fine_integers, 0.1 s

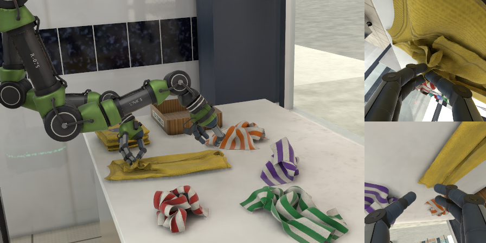R 617 -175 131, 32 38 -87, -55 82 16, 30, tips 0 -24 145, 12 23 146, -12 23 146. L 391 -29 49, -13 -75 -64, 92 15 -37, 0, tips 0 7 146, 12 -5 147, -12 -5 147. Base. Camera 135 -1486 644, 27 91 -30, 95 -30 -5
61658,-17533,13137,-7356,25831,4051,3046,0,-2428,14512,1151,2313,14623,-1152,2343,14641,39065,-2852,4904,14862,20805,-10762,0,0,735,14568,1152,-478,14658,-1151,-536,14732,0,0,0

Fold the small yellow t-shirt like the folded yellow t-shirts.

61677,-17543,13119,-7334,25837,4052,3046,0,-2439,14499,1151,2323,14617,-1152,2350,14635,39276,-2223,4800,14858,20800,-10773,0,0,-1824,13079,1152,1387,13683,-1151,1537,13600,-2,0,0
